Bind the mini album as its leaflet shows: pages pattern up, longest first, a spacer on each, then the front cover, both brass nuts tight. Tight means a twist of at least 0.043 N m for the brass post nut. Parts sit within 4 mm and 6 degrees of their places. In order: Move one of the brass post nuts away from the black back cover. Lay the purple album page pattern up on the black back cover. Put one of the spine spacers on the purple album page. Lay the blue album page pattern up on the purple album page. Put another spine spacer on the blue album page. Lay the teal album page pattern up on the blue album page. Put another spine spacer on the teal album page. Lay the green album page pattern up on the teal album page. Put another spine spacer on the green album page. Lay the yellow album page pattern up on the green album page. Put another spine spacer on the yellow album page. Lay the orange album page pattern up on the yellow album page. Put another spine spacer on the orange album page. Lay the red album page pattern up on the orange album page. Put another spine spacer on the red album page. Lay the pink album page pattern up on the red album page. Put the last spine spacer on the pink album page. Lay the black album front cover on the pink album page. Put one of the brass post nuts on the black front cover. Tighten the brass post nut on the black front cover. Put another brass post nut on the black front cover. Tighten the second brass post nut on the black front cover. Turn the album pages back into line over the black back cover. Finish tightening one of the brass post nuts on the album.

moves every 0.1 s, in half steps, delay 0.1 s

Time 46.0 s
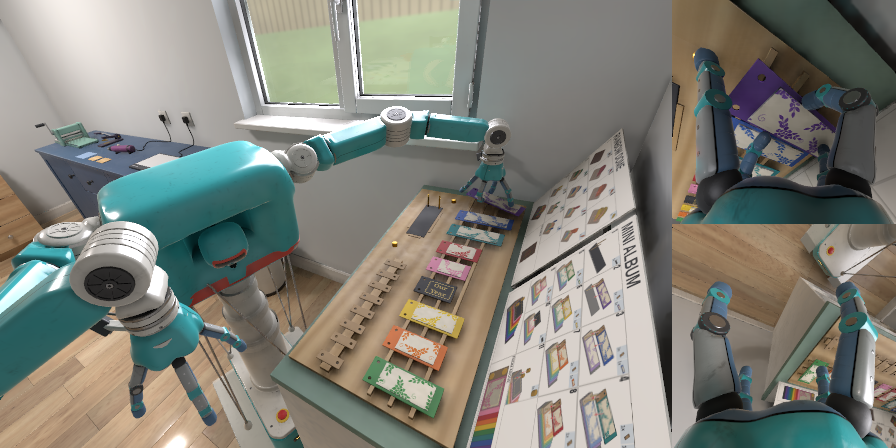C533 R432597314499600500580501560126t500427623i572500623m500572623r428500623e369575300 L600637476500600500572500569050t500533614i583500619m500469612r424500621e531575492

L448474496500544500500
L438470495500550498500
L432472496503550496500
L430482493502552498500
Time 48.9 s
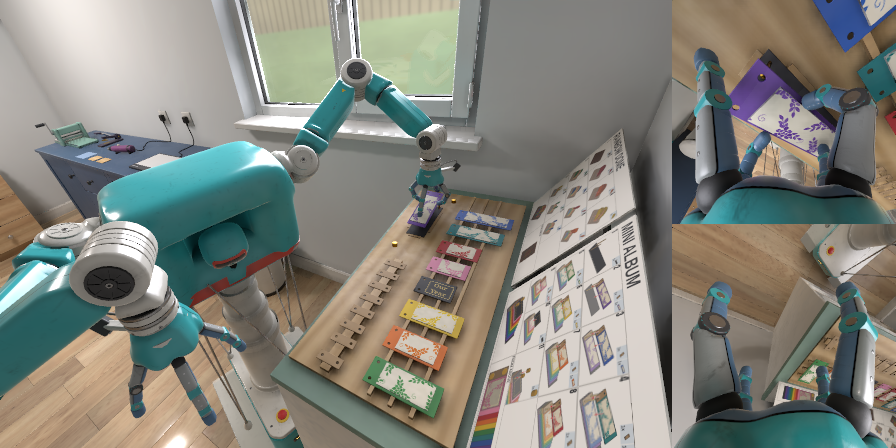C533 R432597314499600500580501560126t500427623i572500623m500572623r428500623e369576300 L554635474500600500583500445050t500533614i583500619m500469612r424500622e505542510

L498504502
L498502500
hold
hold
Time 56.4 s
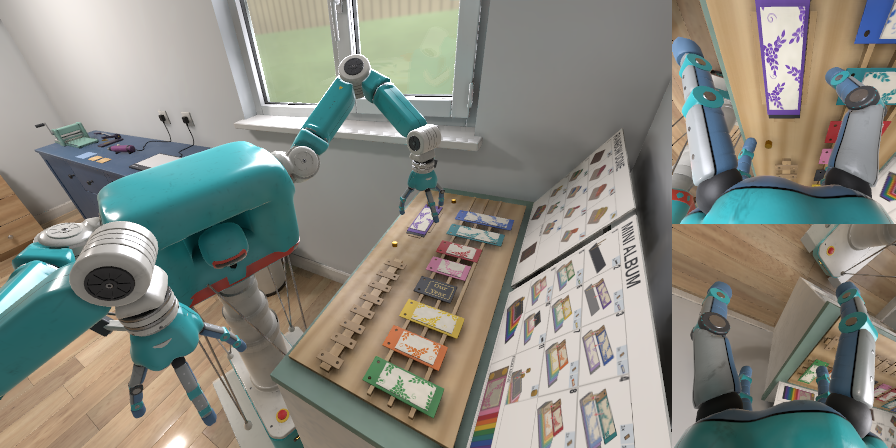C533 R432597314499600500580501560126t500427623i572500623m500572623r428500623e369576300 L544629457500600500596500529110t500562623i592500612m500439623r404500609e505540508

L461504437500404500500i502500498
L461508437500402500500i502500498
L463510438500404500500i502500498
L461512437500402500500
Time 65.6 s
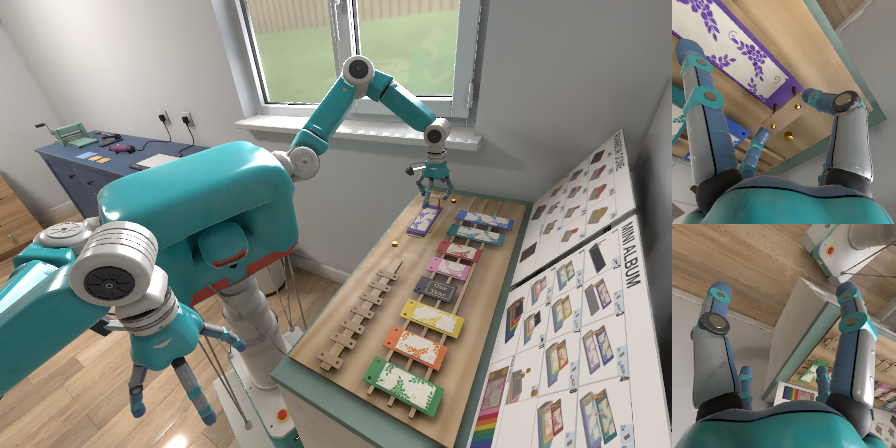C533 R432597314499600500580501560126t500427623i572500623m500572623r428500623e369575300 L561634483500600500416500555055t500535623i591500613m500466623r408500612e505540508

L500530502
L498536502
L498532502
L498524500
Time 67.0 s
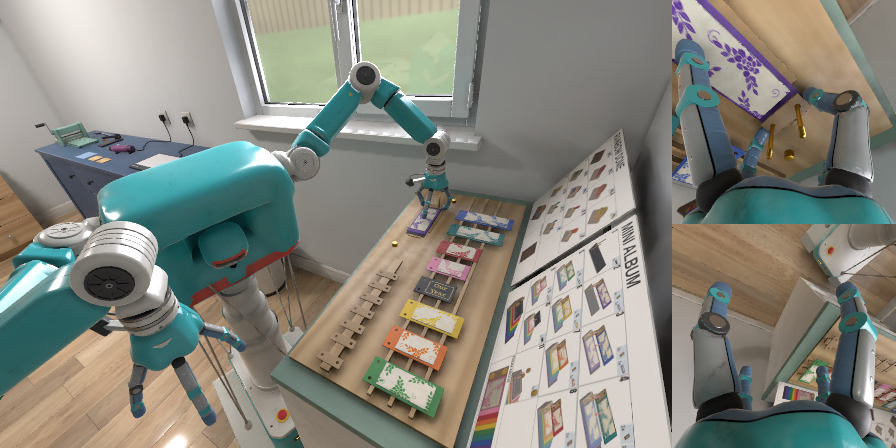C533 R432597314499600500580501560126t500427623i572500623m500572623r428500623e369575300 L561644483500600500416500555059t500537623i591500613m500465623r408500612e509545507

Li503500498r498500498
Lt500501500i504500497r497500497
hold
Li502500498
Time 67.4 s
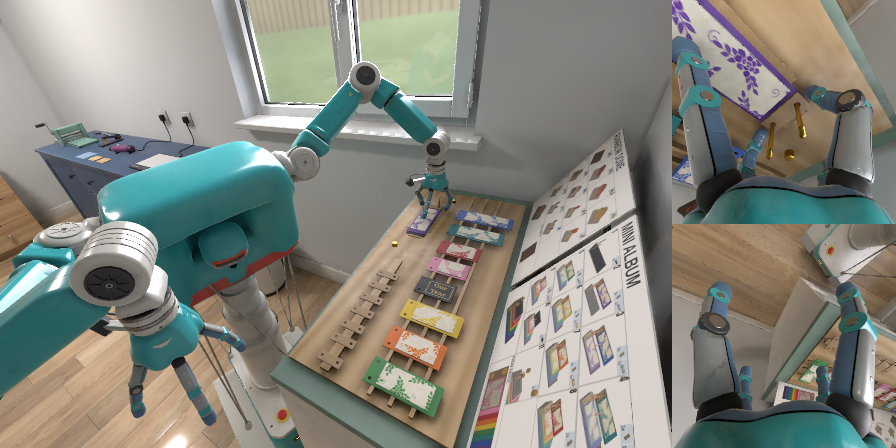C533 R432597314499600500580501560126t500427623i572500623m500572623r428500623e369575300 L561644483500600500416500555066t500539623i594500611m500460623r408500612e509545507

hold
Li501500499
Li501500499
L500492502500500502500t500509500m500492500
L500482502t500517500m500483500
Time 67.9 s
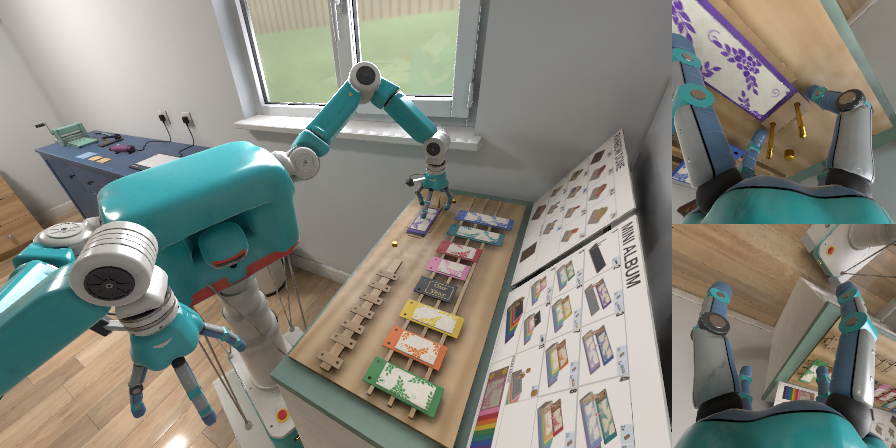C533 R432597314499600500580501560126t500427623i572500623m500572623r428500623e369575300 L560644483500600500416500555067t500540623i596500609m500460623r408500612e509545507

L500464500t500520500m500480500
L498442500
L500436498
L505448495498504500500
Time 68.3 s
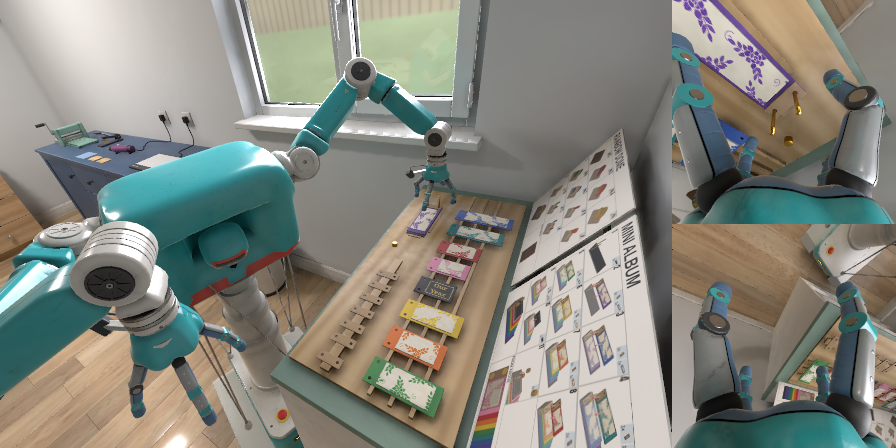C533 R432597314499600500580501560126t500427623i572500623m500572623r428500623e369575300 L561635483500600500416500555107t500560623i596500609m500440624r408500612e507542508

L516466486498512500500
L530482474500526500500
L547494459500538500500
L559498446500548502500
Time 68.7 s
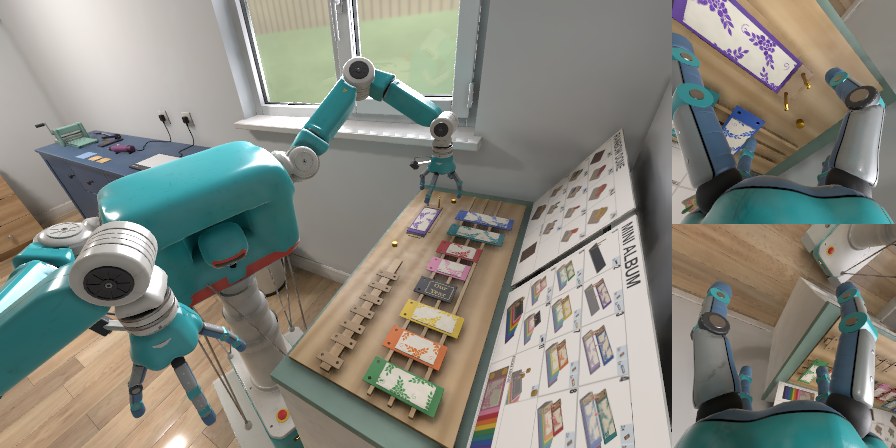C533 R432597314499600500580501560126t500427623i572500623m500572623r428500623e369575300 L565629479500600500425500566109t500561623i596500609m500439623r408500612e506541508

L565504443500554500500
L563512443500556500500
L554522450500554500500
L542532462500546500500
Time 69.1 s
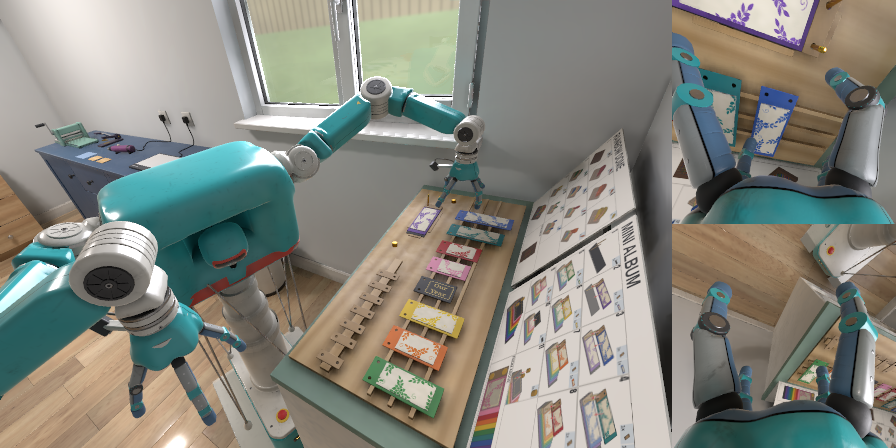C533 R432597314499600500580501560126t500427623i572500623m500572623r428500623e369575300 L579631466499600500456500590109t500561623i596500609m500439623r408500612e519556504

L528532474500536498500
L517524484500524498500
L509514493500512500500
L502504498500504500500
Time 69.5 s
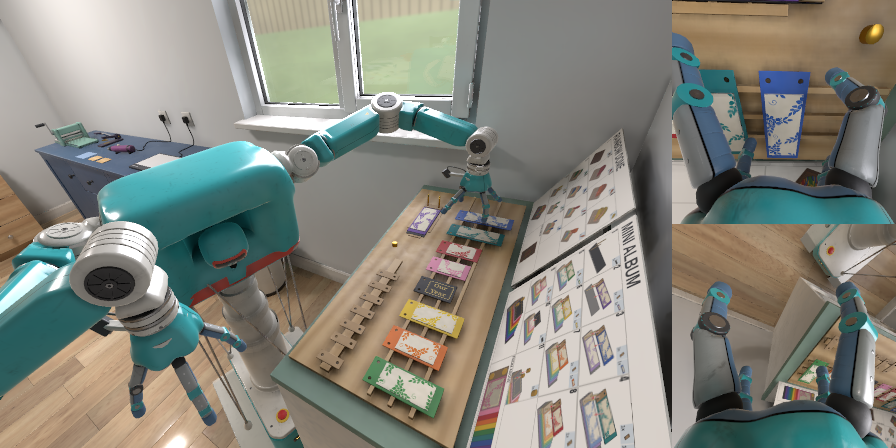C533 R432597314499600500580501560126t500427623i572500623m500572623r428500623e369575300 L585637461499600500479500598109t500561623i596500609m500439623r408500612e525566500

hold
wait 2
Lt500501500i499500501m500499500r498500498
Lt500504500i494500505m500496500r503500502
Lt500507500i485500510m500492500r511500507
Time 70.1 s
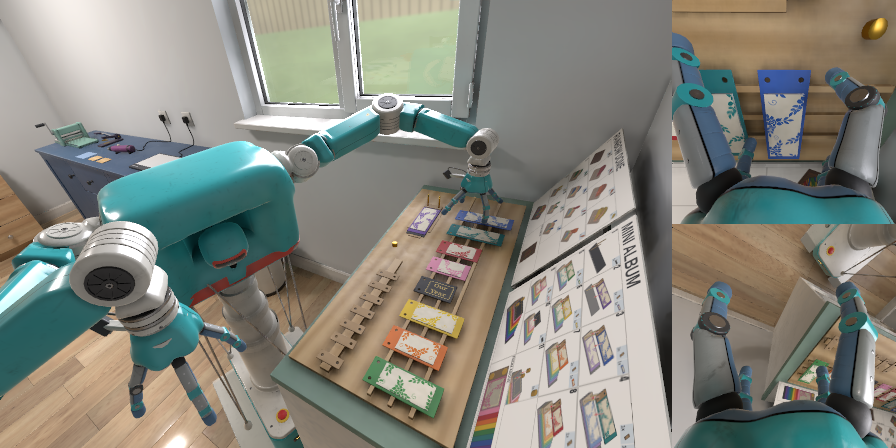C533 R432597314499600500580501560126t500427623i572500623m500572623r428500623e369575300 L585638461499600500479500598110t500562623i596500609m500439623r408500612e526567499

Lt500509501i480500513m500491500r516500509
Lt500507500i482500510m500493500r513500507
Lr507500503
Lr501500499
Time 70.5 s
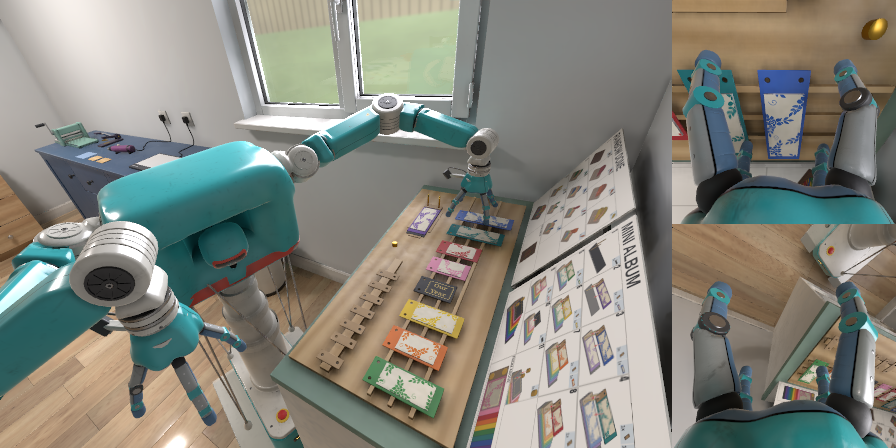C533 R432597314499600500580501560126t500427623i572500623m500572623r428500623e369575300 L585638461499600500479500598126t500572624i578500621m500429623r426500624e526567499

Li498500501r498500498
Lr497500497
L500502502t500491500i491500500m500508500r505500497
L500510500t500488500i488500500m500512500r509500497
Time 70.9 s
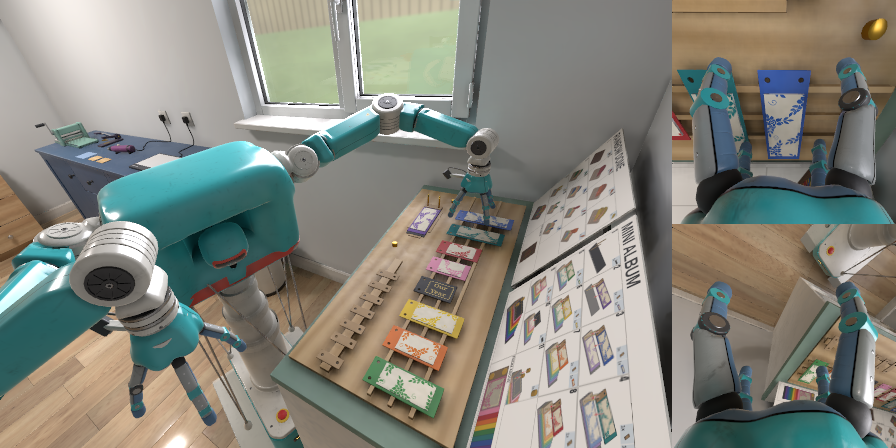C533 R432597314499600500580501560126t500427623i572500623m500572623r428500623e369575300 L585638461499600500479500598126t500573623i573500623m500427623r430500626e526567499

L500518500498502500500t500489500i489500500
L500522502t500492499i492500499m500509499r507500498
L498520502498500498500t500495500i496500500m500503500r504500500
L498516500498500498500t500502500i497500500m500503500r503500500
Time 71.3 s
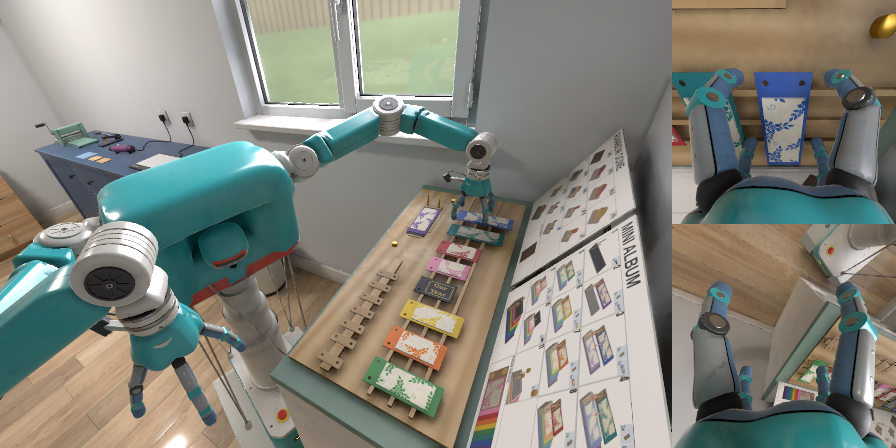C533 R432597314499600500580501560126t500427623i572500623m500572623r428500623e369575300 L585641461499600499480500598105t500559623i559500623m500440624r441500623e526569499

L500508500t500501500
L500502502t500499500
Li495500500m500505500r506500500
Lt500498500i499500500m500501500r501500500
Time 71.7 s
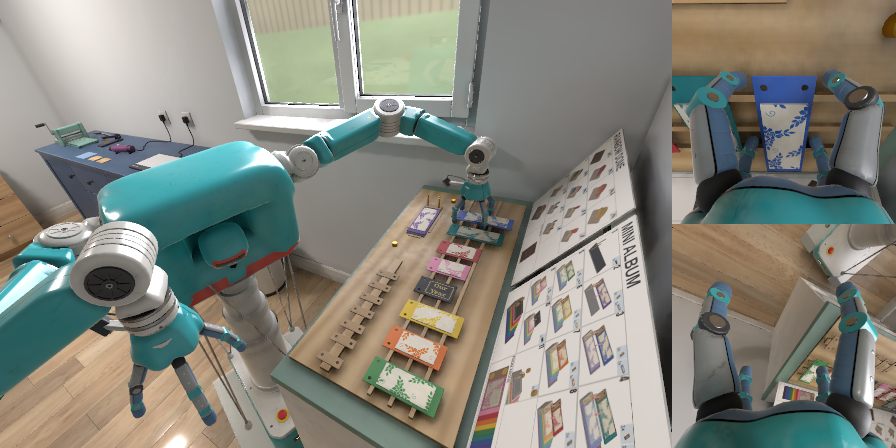C533 R432597314499600500580501560126t500427623i572500623m500572623r428500623e369575300 L585644461500600499480501598102t500558623i557500623m500443624r443500623e526569499

Lt500496500i495500500m500505500r505500500
Lt500492500i496500500m500506500r505500500
Lt500490500i496500500m500504500
Li496500500m500504500r505500500
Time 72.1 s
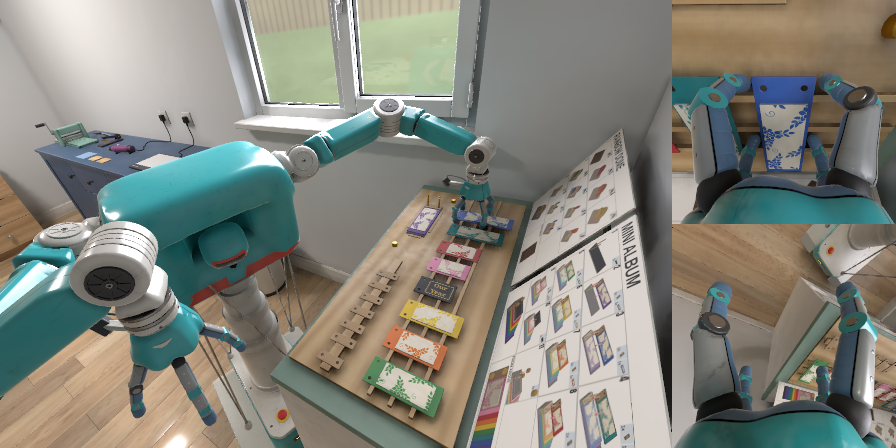C533 R432597314499600500580501560126t500427623i572500623m500572623r428500623e369575300 L585644461500600499480501598092t500553623i552500623m500448623r448500623e526569499

Lt500500499i496500500m500504500r504500500
Lt500506500i501500500
Lt500501500i496500500r504500500
Lt500497501i493500500m500506500r508500500
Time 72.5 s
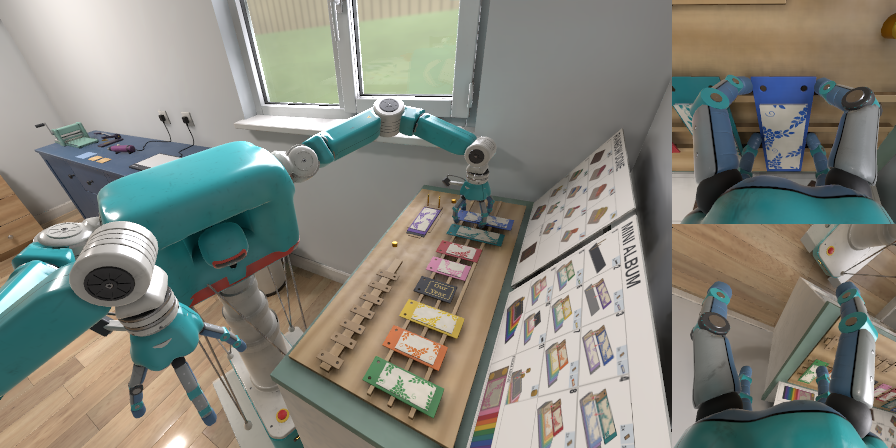C533 R432597314499600500580501560126t500427623i572500623m500572623r428500623e369575300 L585644461500600499480501598086t500550623i550500623m500451623r451500623e526569499

Lt500496500
hold
Lm500506500
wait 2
L498486500
L498476502
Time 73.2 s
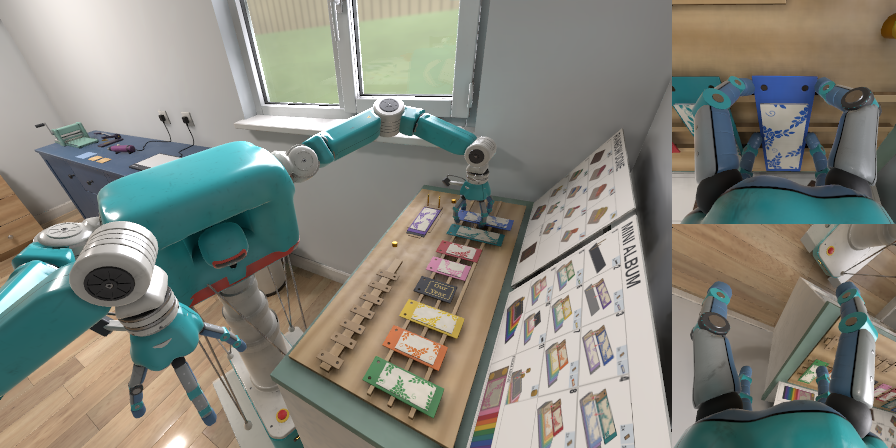C533 R432597314499600500580501560126t500427623i572500623m500572623r428500623e369575300 L585644461500600499480501598084t500549623i548500623m500452624r453500623e526569499

L496470501500506500500
L493468503500516500500
L489464504502530500500
L483460505502542500500
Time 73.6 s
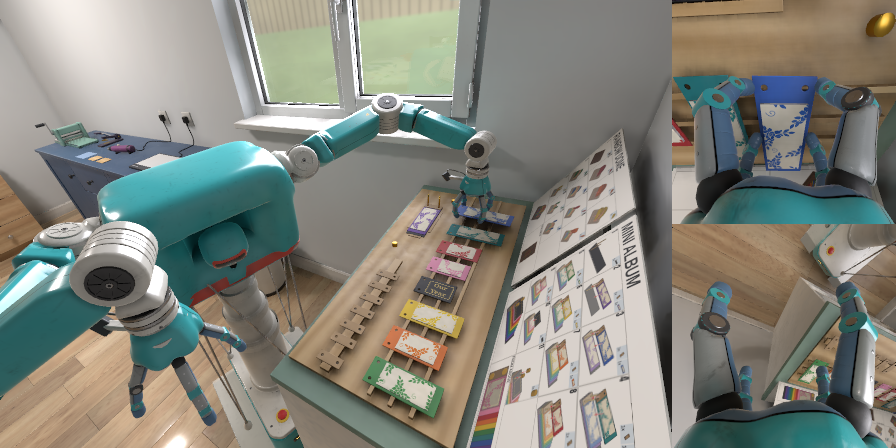C533 R432597314499600500580501560126t500427623i572500623m500572623r428500623e369575300 L584639461500600499485501599084t500549623i548500623m500452624r453500623e525567500

L478460509500550502500
L472464512500556502500
L466474513500558500500
L459484516500558500500
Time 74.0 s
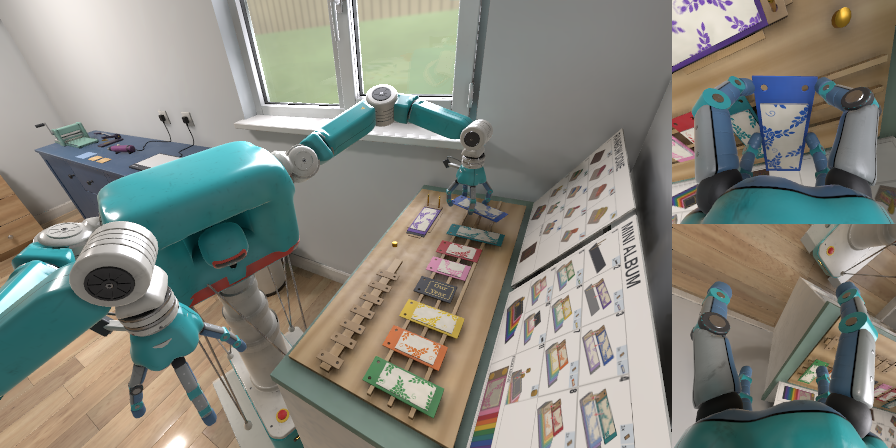C533 R432597314499600500580501560126t500427623i572500623m500572623r428500623e369575300 L580631463500600500521500598084t500549623i548500623m500452624r453500623e522560502

L453492517500558502500
L451496519500558502500
L451498519498558500500
L451498519498558500500
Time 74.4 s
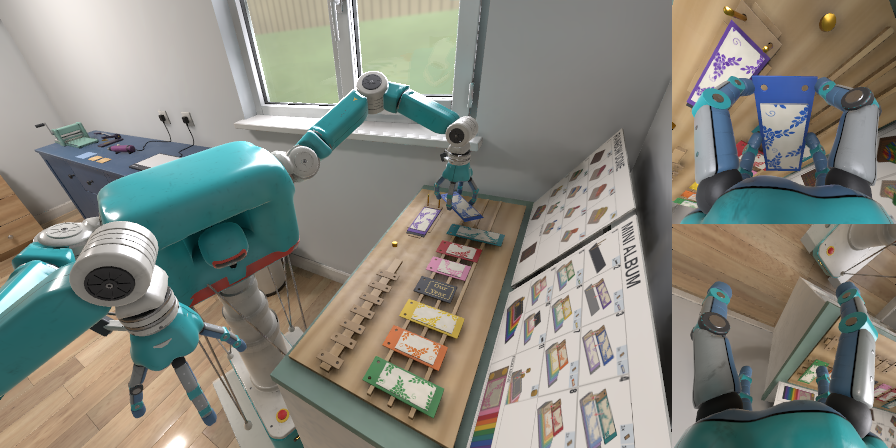C533 R432597314499600500580501560126t500427623i572500623m500572623r428500623e369575300 L570629466499600500560500580084t500549623i548500623m500452624r453500623e515551505

L451498519500558500500
L451498519500558500500
L455498515500552502500
L461498514500544502500
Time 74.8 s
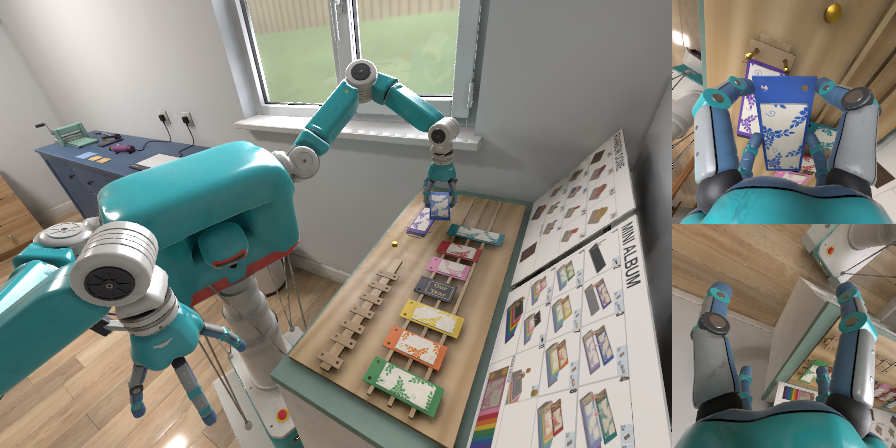C533 R432597314499600500580501560126t500427623i572500623m500572623r428500623e369575300 L560630470500600500588500547084t500549623i548500623m500452624r453500623e507543508

L474498510500532502500
L483498507500520500500
L491498503500510500500
hold
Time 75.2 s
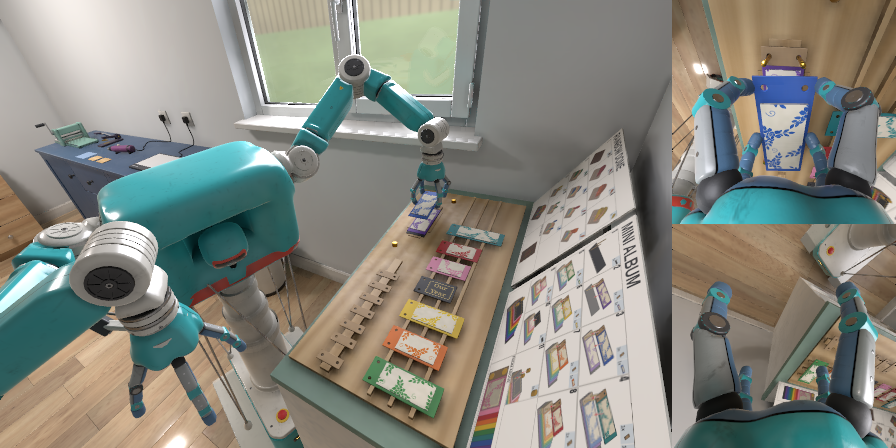C533 R432597314499600500580501560126t500427623i572500623m500572623r428500623e369575300 L554630472500600500597500523084t500549623i548500623m500452624r453500623e503540509

hold
hold
L500496502
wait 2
Lm499506500r507499500
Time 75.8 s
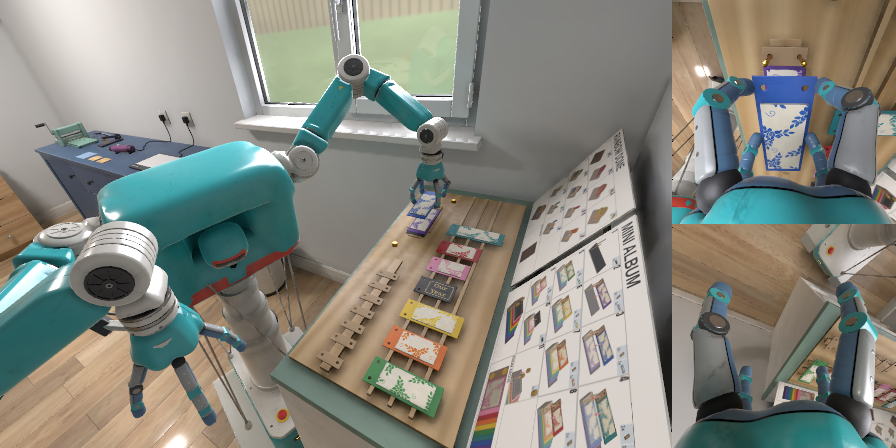C533 R432597314499600500580501560126t500427623i572500623m500572623r428500623e369575300 L553630473499600500598501522084t500549623i548500623m500452624r453500623e503540509

Lm499506500r507499500
Lm499506500r507499500
L500498502i495499500m499505500
L503500507i495499500m499505500
L506502513i496499500m499505500
L509504518498500498500i496499500m499506500
L509506518i496499500m499506500
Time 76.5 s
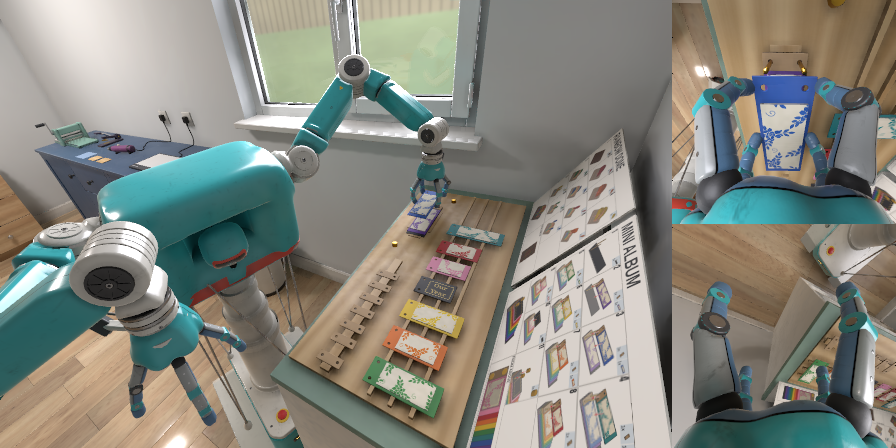C533 R432597314499600500580501560126t500427623i572500623m500572623r428500623e369575300 L555630474499600500598501522084t500549623i547500623m500452624r453500623e503540509

L504508513i496499500m499506500
L501512506i496499500m499505500r507499500
L500512502i496499500m499505500r507499500
L500510500m499505499r507499499
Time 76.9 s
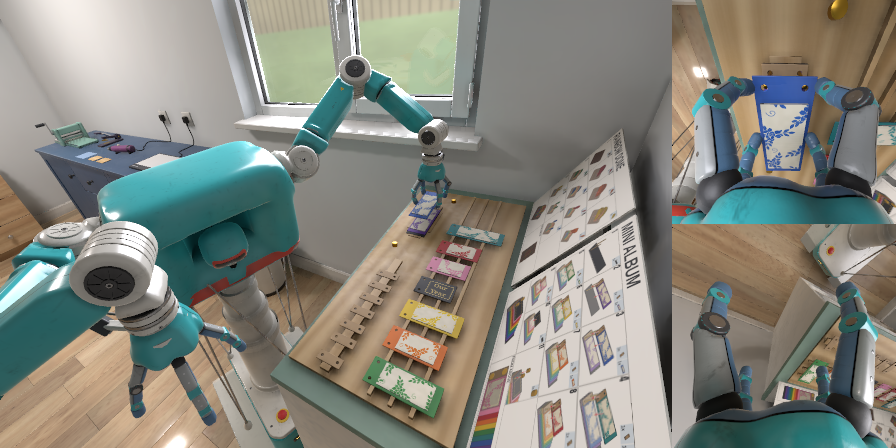C533 R432597314499600500580501560126t500427623i572500623m500572623r428500623e369575300 L556633476500600500598500522084t500549623i547500623m500452624r453500623e504540509

Lm499506499r507499499
Lm499506499r507499499
Li496499500m499505500r507499500
Li496499500m499505500r507499500
Li496499500m499505500r507499500
Li496499500m499506500r507499500
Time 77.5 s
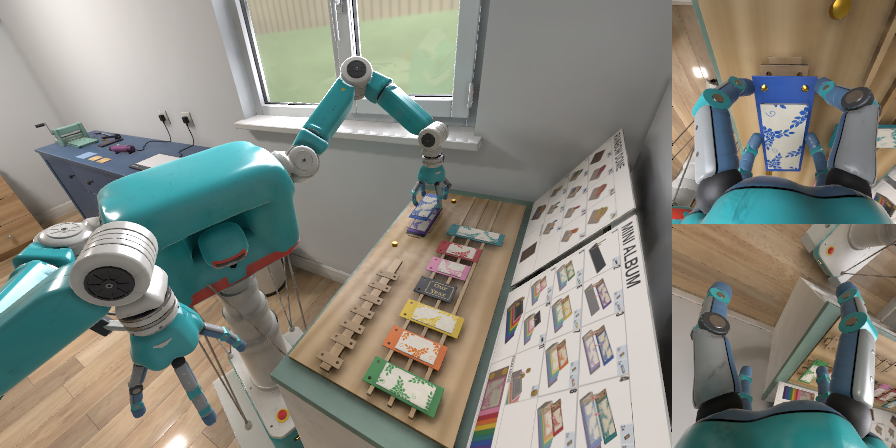C533 R432597314499600500580501560126t500427623i572500623m500572623r428500623e369575300 L556634476500600500598500522084t500549623i547500623m500452623r453500623e504541509

L498498502i496499500m499506500r507499500
L498506502i496499500m499506500r507499500
L500518502i496499500m499505500r507499500
L500530502i496499500m499505500r507499500
L500536502502500500500i496499500m499506500r507499500
